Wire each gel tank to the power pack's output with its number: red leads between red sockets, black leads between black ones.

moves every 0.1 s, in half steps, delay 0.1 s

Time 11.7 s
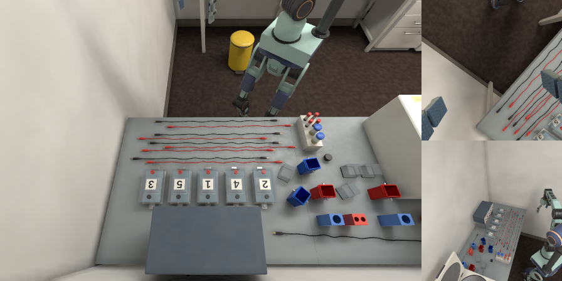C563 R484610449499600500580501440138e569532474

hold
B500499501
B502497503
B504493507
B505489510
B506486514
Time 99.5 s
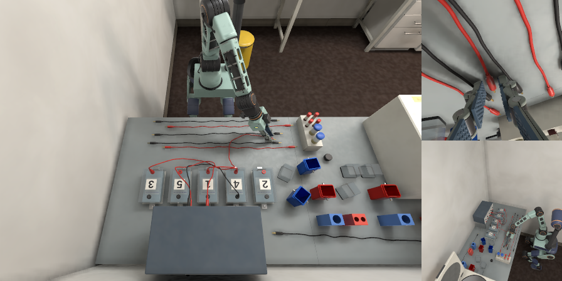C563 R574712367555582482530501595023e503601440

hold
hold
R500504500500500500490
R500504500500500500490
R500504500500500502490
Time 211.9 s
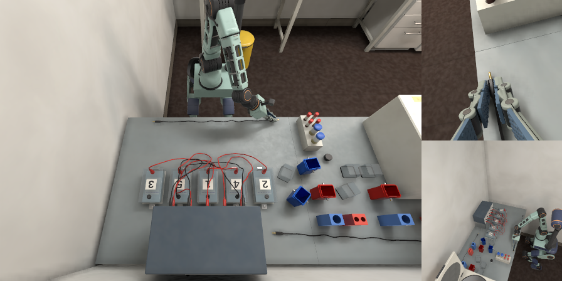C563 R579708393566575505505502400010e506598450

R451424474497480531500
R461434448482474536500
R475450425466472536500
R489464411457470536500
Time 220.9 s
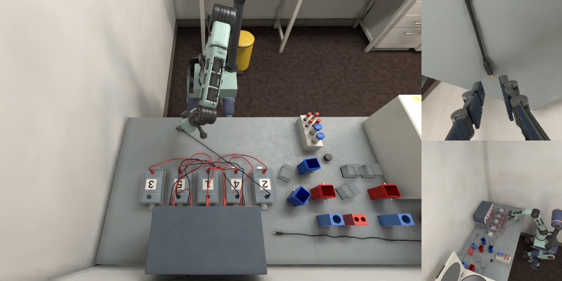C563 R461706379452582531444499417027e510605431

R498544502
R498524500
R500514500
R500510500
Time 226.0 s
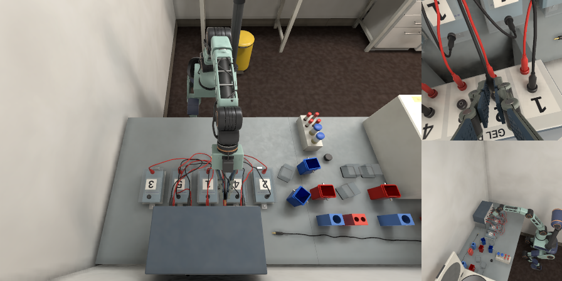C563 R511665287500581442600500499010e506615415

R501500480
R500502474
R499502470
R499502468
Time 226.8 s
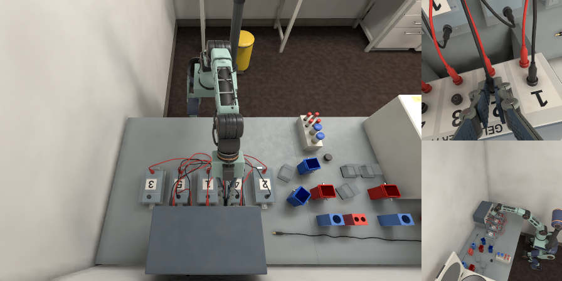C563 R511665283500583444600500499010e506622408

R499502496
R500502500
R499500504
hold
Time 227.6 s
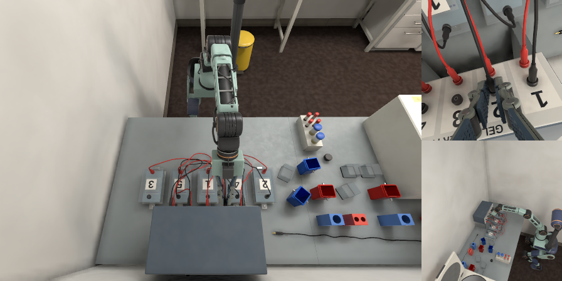C563 R511665283500581442600500499021e506618411

hold
hold
hold
R500476512
R501452528
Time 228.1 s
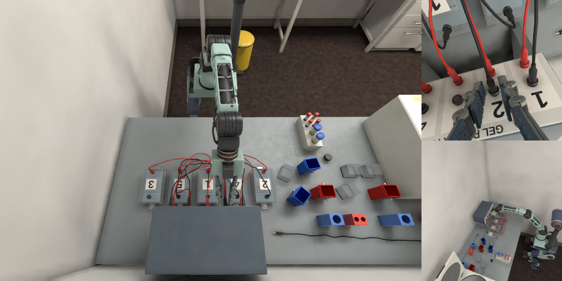C563 R511665284500581442600500499024e506617412

R500432547
R500436559502500500500
R500460583506500501500
R499494604508500501500
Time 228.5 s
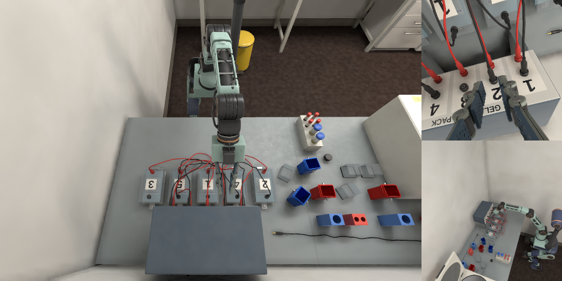C563 R511652295500581442600500499024e505609424

R501522613510500500500
R501538613510500500500
R499542604510500500500
R498538596512500500500
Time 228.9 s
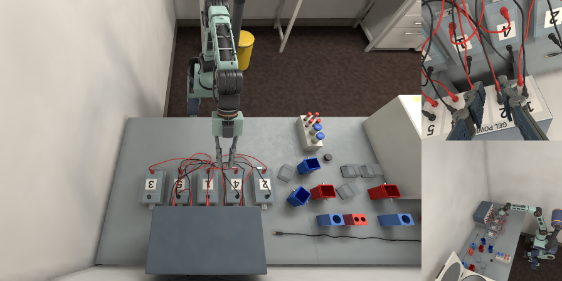C563 R511657319500585447600500500024e503599445

R500534583514500500500
R502528569514500502500
R501522551508500501500
R500516538502500500500
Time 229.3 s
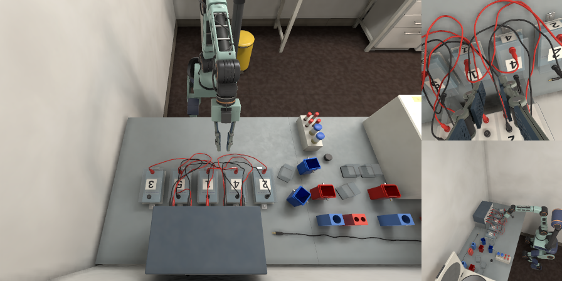C563 R511664335499589454600501500024e501597456

R500508522
hold
hold
hold
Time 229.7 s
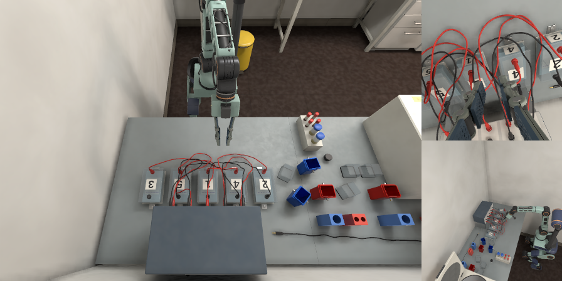C563 R511665339500589454600500500024e501596458

hold
R500494500e500494502
R500484500e500484502
R500472500e500470502
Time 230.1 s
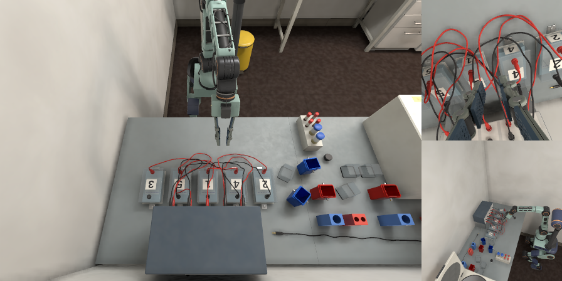C563 R511664339500589454600500500024e501595458

R500462500e498460500
R500452500e498456502
R498448500e500458502
R502452500e500458502
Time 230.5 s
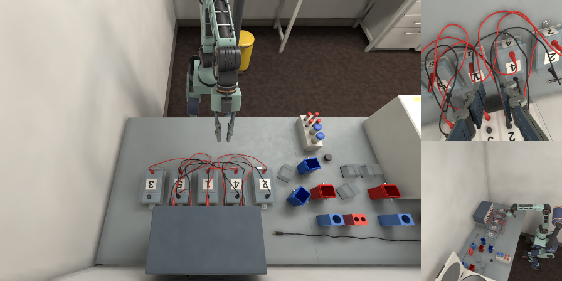C563 R511654339500589454600500500024e500586458

R500456500e500458500
R500456498e500458500
R500460500e500458502
R500460500e500458502
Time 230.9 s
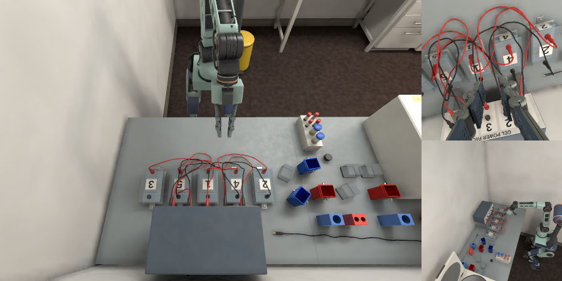C563 R511644339500589454600500500024e501577458

R500458500e500458502
R500458500e498458502
R500460500e498458502
R498460500e500458502
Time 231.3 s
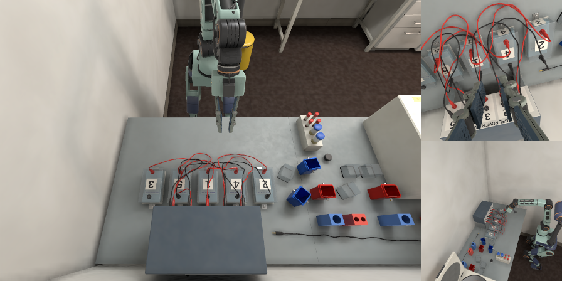C563 R511635339500589454600500499024e500568458

R502458500e500458502
R500460500e500458500
R500460500e500458500
R500458500e500458502
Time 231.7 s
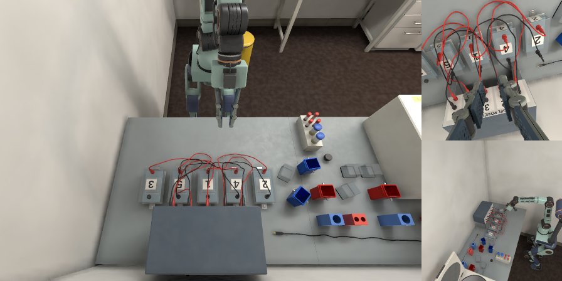C563 R511626339500589454600500500024e500559458

R500462500e500458502
R500472500e500460500
R500484498e500472500
hold
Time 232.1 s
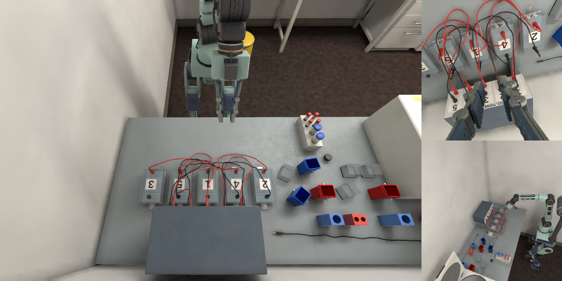C563 R511620339500589454600500500024e501550458

hold
hold
hold
hold
hold
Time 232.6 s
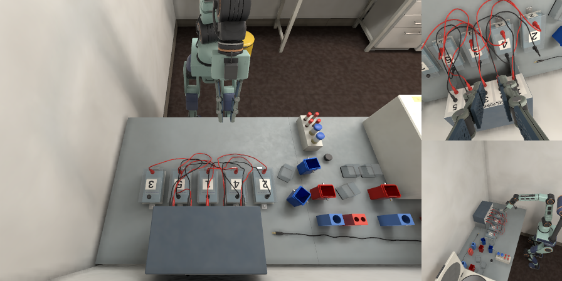C563 R511620339500589454600500500024e501550458

B500502500
B501506500
B502510500
B503513500
R500500500 B503515500
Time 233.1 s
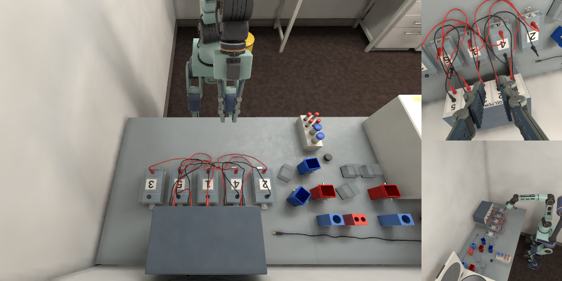C563 R514620338500589454600500500024e504550457

B504519500
B505522500
B505525500
B505527500
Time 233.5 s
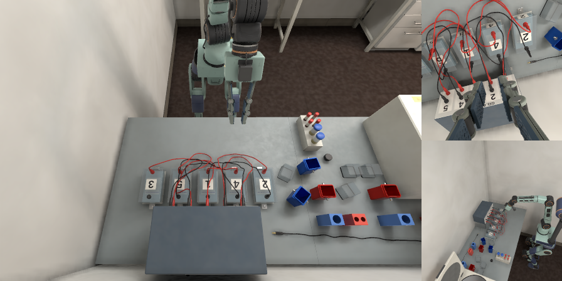C563 R523620337500589454600500500024e514550455

B506529500
B507531500
B507533500
B507535500
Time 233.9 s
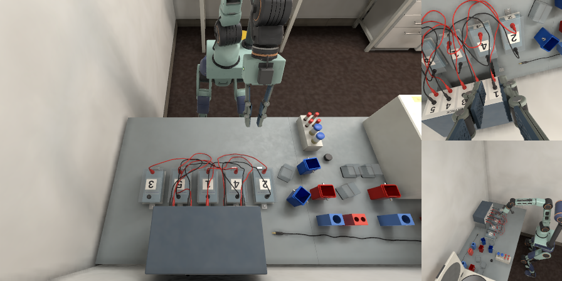C563 R536620334500589454600500500024e527550453

B507537500
B508538500
B508538500
B508538501
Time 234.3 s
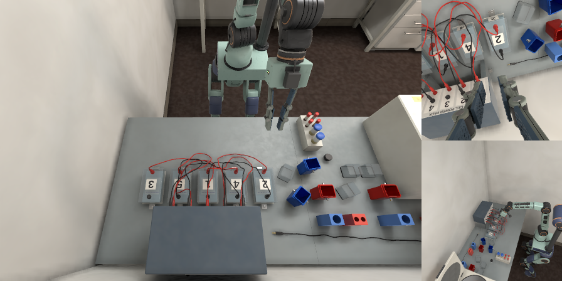C563 R552620331500589454600500500024e543550449

B508539501
B508540500
B508539500
B508538500
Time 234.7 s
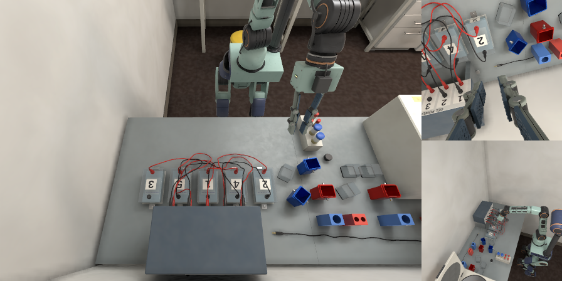C563 R569620327500589454600500500024e561550446

B507537500
B507536500
B507534500
B507532500
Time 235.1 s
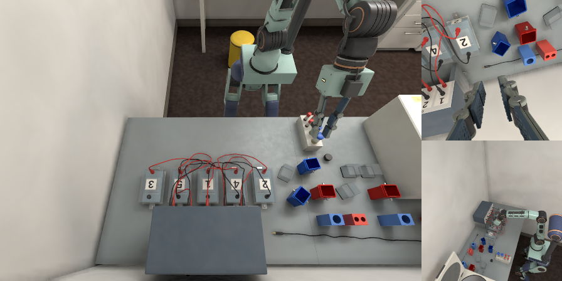C563 R585620324500589454600500500024e576550442

B506531500
B506529500
B505526500
B505523500
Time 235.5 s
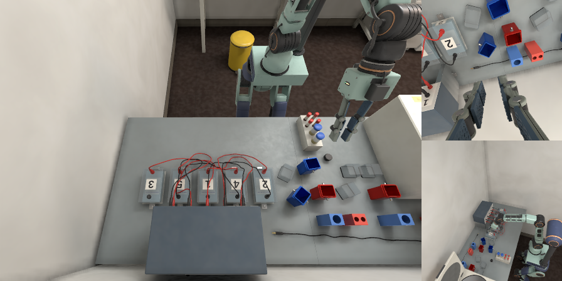C563 R599620321500589454600500500024e589550440

B504521500
B504518500
B503514500
B502511500
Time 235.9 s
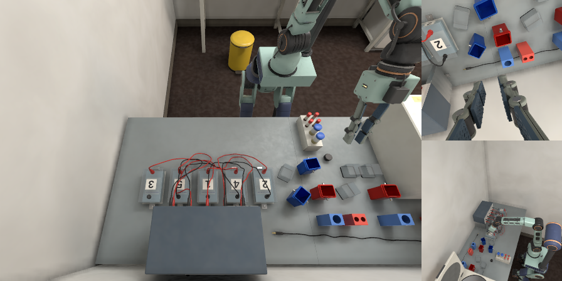C563 R607620319500589454600500500024e597550438

B501508500
B501504500
hold
hold
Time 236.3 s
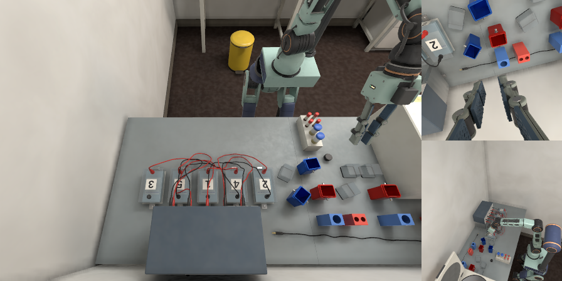C563 R610620319500589454600500500024e599550438

hold
hold
R494510489503490506500
R488522476506480511503
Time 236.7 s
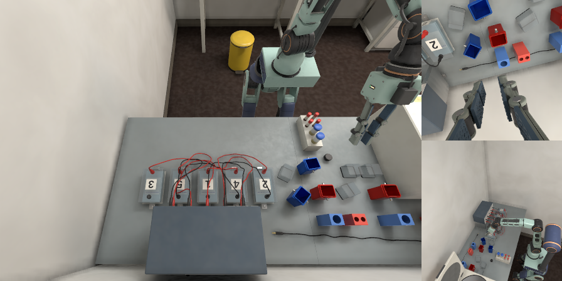C563 R610620319500589454600501501024e599551437

R481534463509472517500
R479538459510464523505
R476542453513458526500
R475542451513456526500
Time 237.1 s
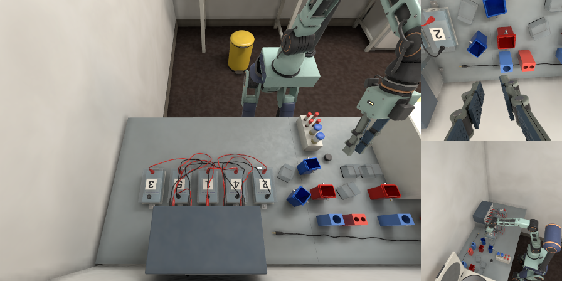C563 R606627311497592460596514525030e601554423

R475544451513454528500
R476542453513452528504
R476542455513452528500
R478540455513454528500
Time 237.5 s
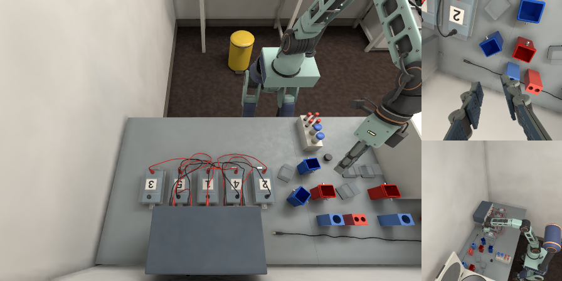C563 R600637300490594468577528558034e602560408

R478540455513452528500
R476538455513452528504
R476538455513454528500
R478538455513454528500
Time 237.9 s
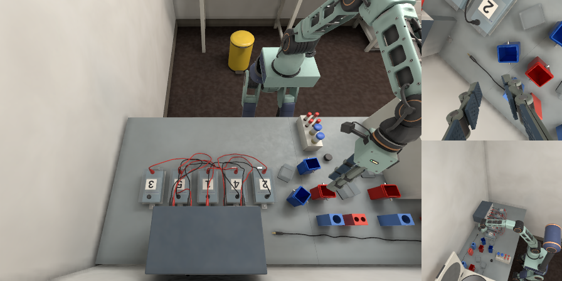C563 R595645290480594473544534583038e603569395

R476540455513454530500
R476540455511452529504
R478542453513452528500
R475542451513452528500
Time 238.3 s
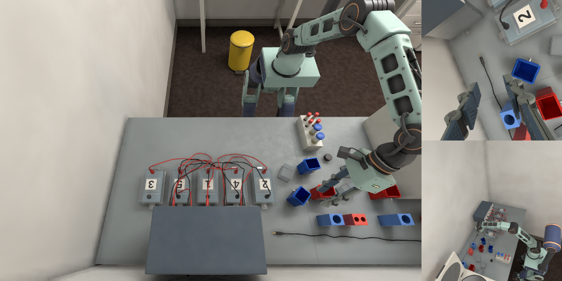C563 R590654281469591473505530595042e603579384

R475550449513454528500
R473556450511454529504
R471576448511454529500
R469594450510458525500
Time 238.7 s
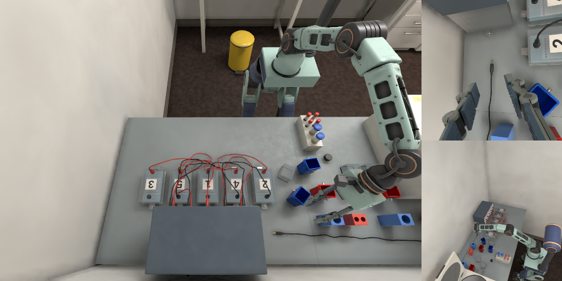C563 R585666270460587470467517593046e604591375

R473610460510466521500
R479614471507474515500
R485608482504482510500
R486594490501488506500
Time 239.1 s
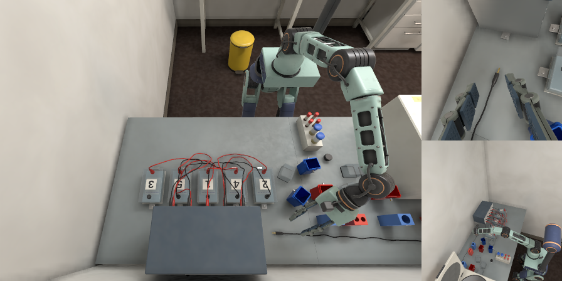C563 R579689262455583466444503583046e604605368

R489574494501492504500
R493556495501494504500
R495534497
hold
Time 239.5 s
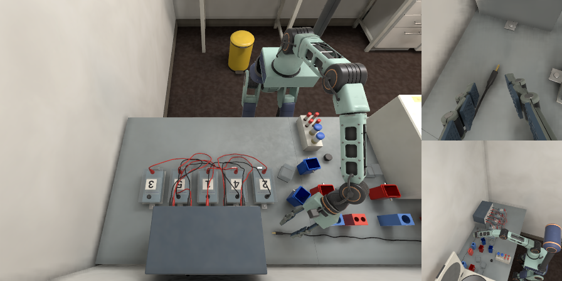C563 R577704260454582465440500580046e604612365

R500498500
hold
R497502496500500500497
R479520483
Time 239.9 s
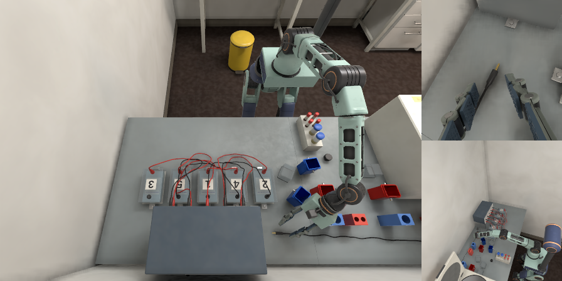C563 R577705260454582464439501580046e604612365

R460538470
R465538475
R486524488
R499512496
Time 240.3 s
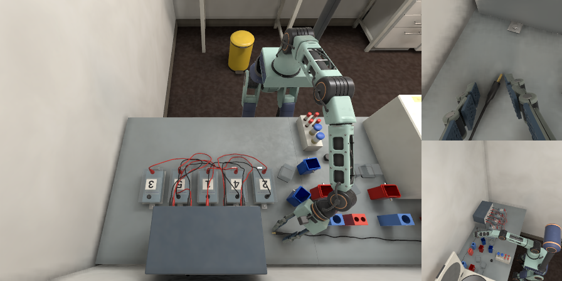C563 R571711255454582465440500580043e600623362

R498512500
R498508500
hold
R498508500500500500490
R498508500500500500490
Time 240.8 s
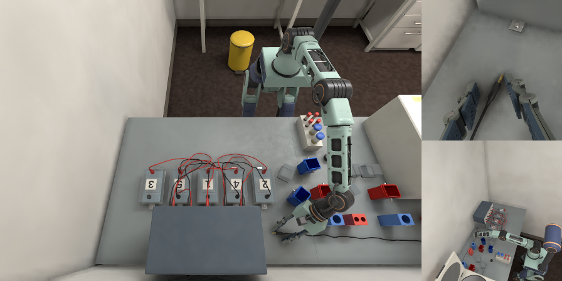C563 R571712255454581464439501580043e600623362

R498508500500500500490
R500508500500500498461
hold
hold
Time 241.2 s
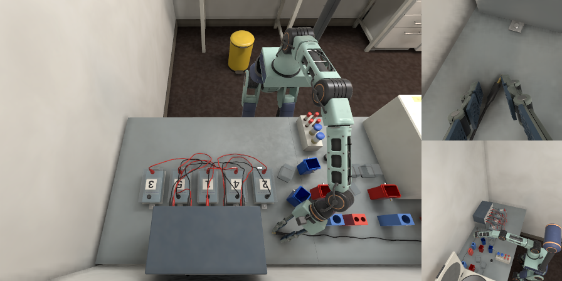C563 R570712256454581464440501580027e600623362

hold
hold
hold
hold
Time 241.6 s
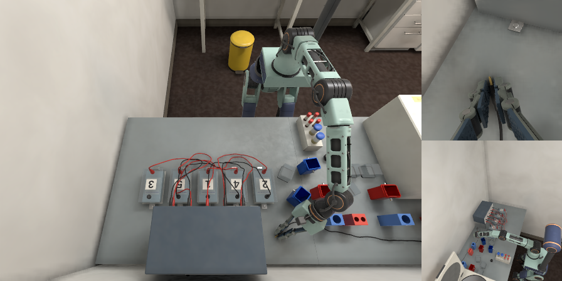C563 R570712255454581464440501580010e600623362

hold
hold
R502478500
R502446500500502498500
R500412502499508492500
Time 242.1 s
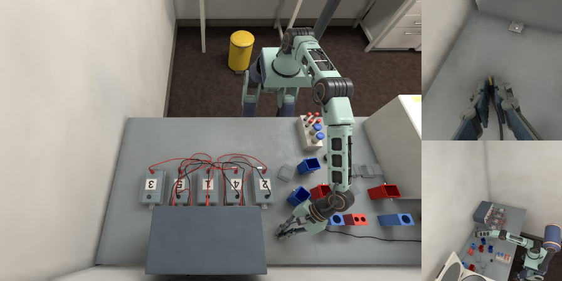C563 R571707255455582464440502580010e600619363

R501398506497514484500
R501386508493524473500
R504374510490534463500
R505368505485534460500
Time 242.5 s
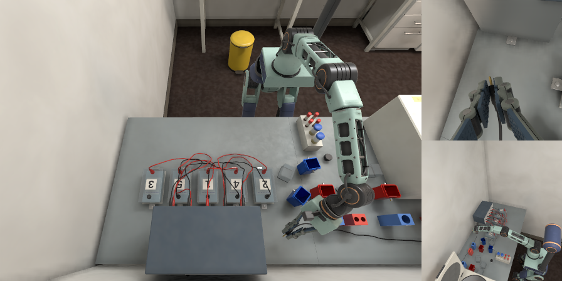C563 R571683257465587467456516588010e594606367

R511368494479530461500
R519370482473526462500
R524372472470520465500
R526374465466516469500
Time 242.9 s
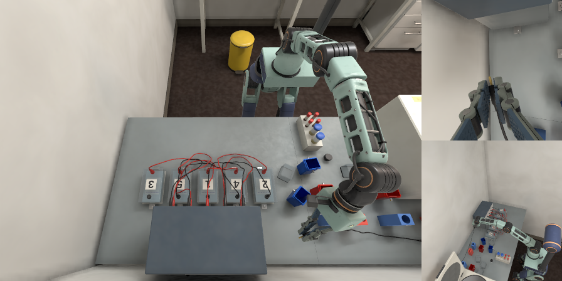C563 R575654254482588455482542589010e589594373

R528374463464516470500
R530376464465514474500
R531374468466510479500
R533370478467504485500
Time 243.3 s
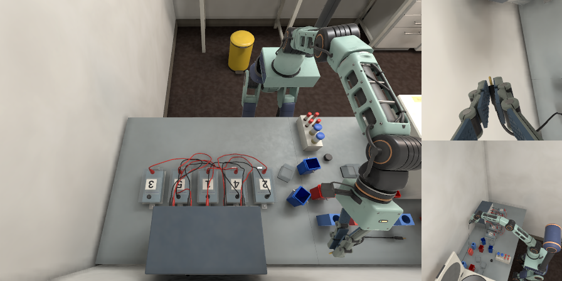C563 R581627246493576435501565576010e588586379

R534370486470500491500
R533372492473498496500
R535374494473496498500
R532380499474494500500
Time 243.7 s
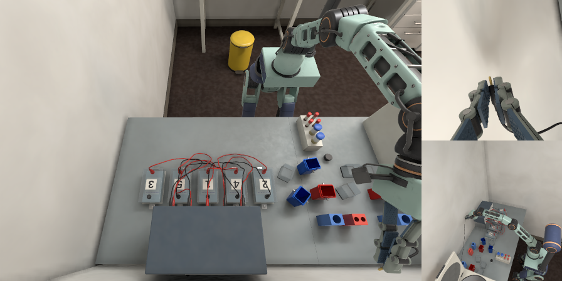C563 R589599245497561421503579561010e590578385

R528390499474496502500
R522404498476498502500
R516414497476498500500
R508418497476498500500
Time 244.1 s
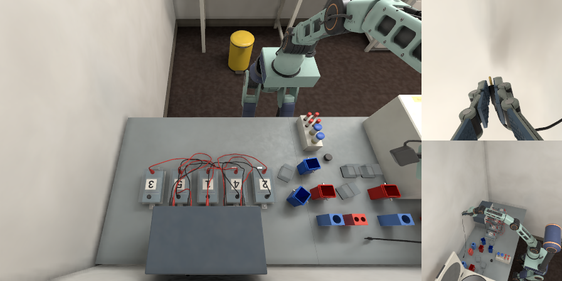C563 R594577245498546411501589546010e592573390

R506418499476498500500
R508420499476498500500
R506420499476500500500
R504420497474500500500
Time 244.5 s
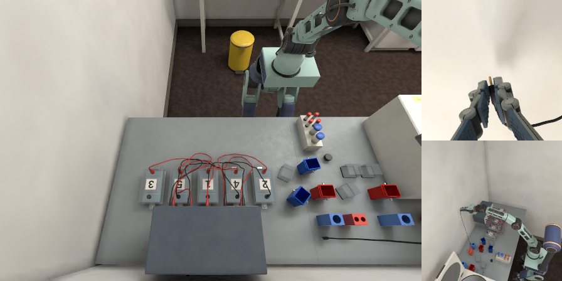C563 R595559244499529404500596529010e592570393

R504418499474500500500
R504422499474500500500
R504426499476498500500
R504438499480498499500
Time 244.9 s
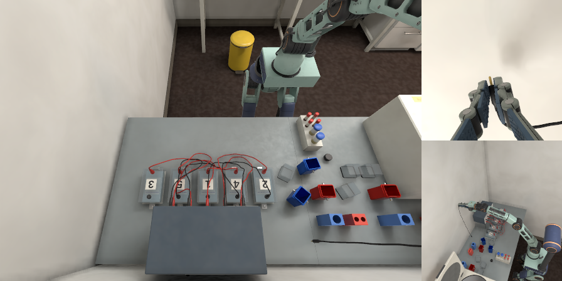C563 R596542244500511401500599511010e593569395

R502454500486500500500
R502476498492500499500
R502492498
hold
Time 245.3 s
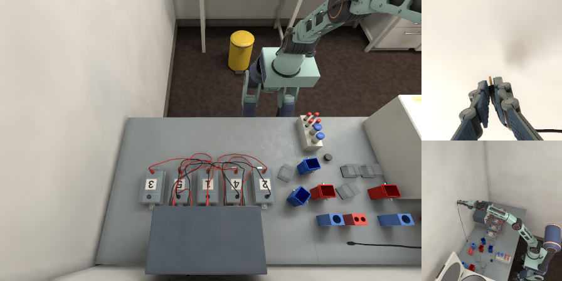C563 R596536244500504400500600504010e593569394

hold
hold
hold
hold
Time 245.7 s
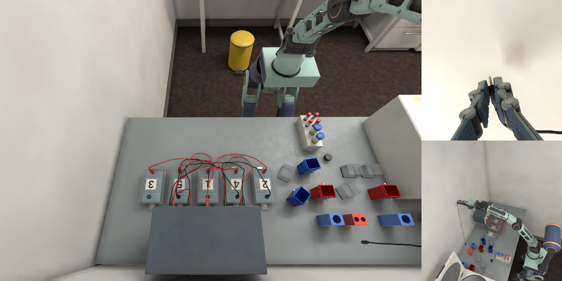C563 R596536244500504400500600504010e593569394

hold
hold
hold
R492482522500502500500
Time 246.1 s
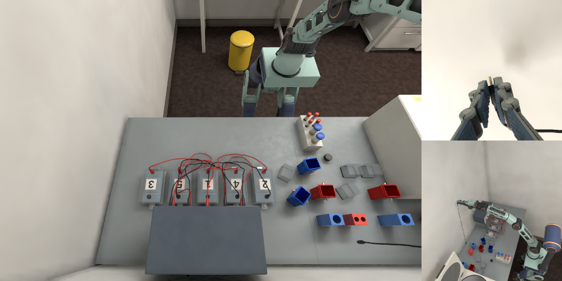C563 R596536244500504400500600504010e593569394

R481462544502504502500
R473446568506504501500
R468450574512504498500
R463462581516506499500
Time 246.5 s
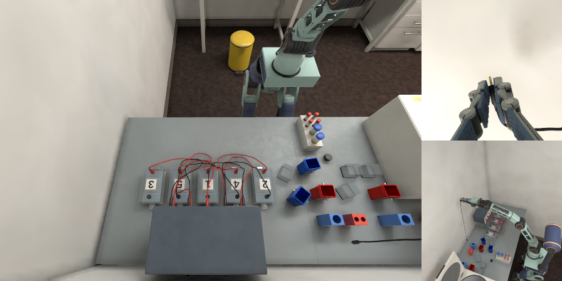C563 R591527257497508400501600508010e592563404

R461470590518508499500
R463480592522508498500
R463488594524506498500
R463494594526506498500
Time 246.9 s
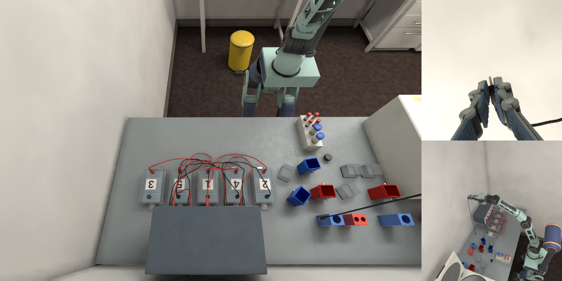C563 R583522276492522403502597522010e591557416

R464500597526508498500
R468506597526508498500
R470512598528508497500
R472516598528508495500
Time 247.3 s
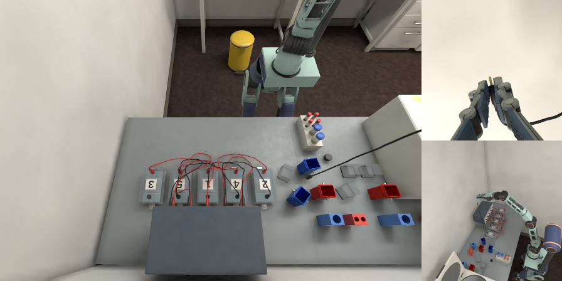C563 R576523297488540409506592540010e591553426

R474520598528508495500
R480524597528508495500
R482528596528508495500
R482532598530508495500
